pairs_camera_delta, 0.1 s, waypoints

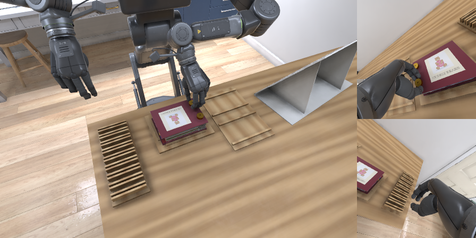R -245 -80 519, 0 62 79, 32 74 -59, 10, tips 15 34 124, 24 59 125, 7 59 125, -10 40 66, -22 39 60. L 49 -63 679, 1 63 78, -54 -65 53, 22, tips 15 -28 124, 24 -66 125, 6 -65 126, -10 -40 66, -21 -39 60. Base. Camera 556, 0 -62 -79

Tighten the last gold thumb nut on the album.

R: position x=+0 y=+0 z=+0 grip=-1 thumb thumb_x=+1 thumb_y=+0 thumb_z=+0 middle middle_x=+0 middle_y=+1 middle_z=+0 ring ring_x=+0 ring_y=+0 ring_z=+0 little little_x=+0 little_y=-1 little_z=-1 | L: position x=+0 y=+0 z=-1 rotation rx=+0.0 ry=+5.2 rz=+6.2 grip=-19 thumb thumb_x=+1 thumb_y=-12 thumb_z=-3 index index_x=-1 index_y=+6 index_z=-1 middle middle_x=+0 middle_y=+7 middle_z=-2 ring ring_x=+0 ring_y=+0 ring_z=-1 little little_x=-1 little_y=-1 little_z=-1 | base forward=+1 left=-1 turn_left=+0.0
